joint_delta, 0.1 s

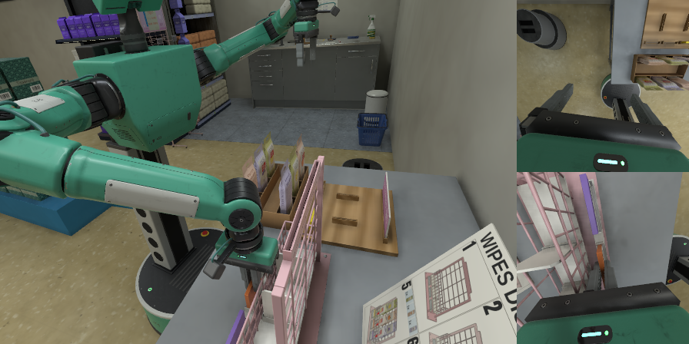R joints 103 46 -124 88 -80 65 -63, 642 -340 74, 1 0 -100, -99 -17 -1, 7. L joints 121 63 -93 108 -69 108 -132, 496 349 393, 0 0 -100, 0 -100 0, 110. Torso joints 640. Base. Camera 875 -636 562, -46 72 -51, 87 49 -9

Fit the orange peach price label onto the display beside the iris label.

R491498499497496492501493 B500500500
